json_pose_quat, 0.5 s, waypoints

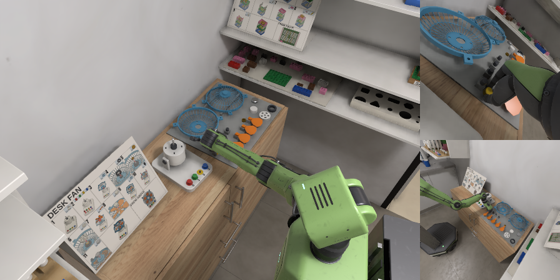R 470 -601 823, 0 0 -100, -13 -99 0, 6, tips 15 32 124, 16 63 125, 6 43 74, -10 40 65. Base. Camera 197 386 2041, 20 -64 -74, -95 -30 1
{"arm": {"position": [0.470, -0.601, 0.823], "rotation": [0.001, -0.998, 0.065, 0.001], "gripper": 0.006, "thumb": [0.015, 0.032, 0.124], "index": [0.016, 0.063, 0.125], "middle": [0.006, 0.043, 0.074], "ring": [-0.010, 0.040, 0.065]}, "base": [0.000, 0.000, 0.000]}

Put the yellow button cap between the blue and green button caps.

{"arm": {"position": [0.476, -0.595, 0.863], "rotation": [0.002, -0.996, 0.092, 0.001], "gripper": 0.000, "thumb": [0.016, 0.045, 0.120], "index": [0.016, 0.052, 0.122], "middle": [0.006, 0.044, 0.068], "ring": [-0.010, 0.040, 0.060]}}
